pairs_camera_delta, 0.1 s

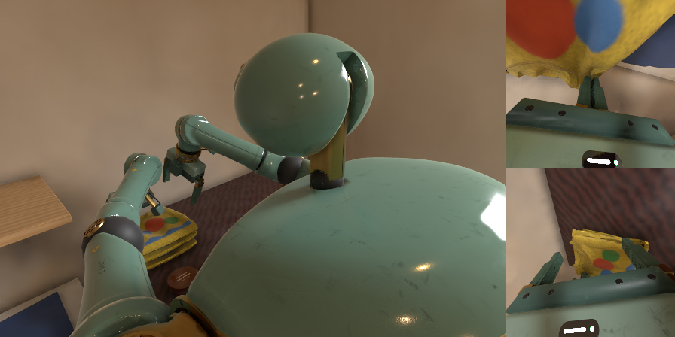R -220 61 869, -30 78 55, 77 54 -33, 110. L -378 155 829, -49 73 47, -55 16 -82, 4. Base. Camera 487, -6 -94 -35

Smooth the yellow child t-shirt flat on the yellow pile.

R: position x=+0 y=+0 z=+0 grip=+1 | L: position x=-2 y=+0 z=-3 rotation rx=+0.9 ry=+0.3 rz=-1.0 grip=+1 | base forward=+0 left=+0 turn_left=+0.0
